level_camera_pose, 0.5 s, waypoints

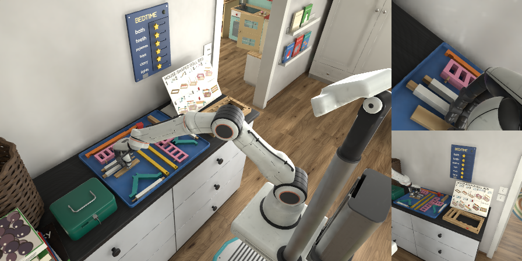R -336 1048 907, 0 100 1, -74 -1 67, 4, tips 21 54 176, 34 79 178, 9 79 178, -14 57 94, -30 56 84. Base. Camera 1086, 1 67 75, 100 -2 0
R416762477500600501426499567004t500500500i500500500m500500500r500500500l500500500 B500500500

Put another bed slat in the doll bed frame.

R416763477500600501426499567012t500496500i500504500m500504500
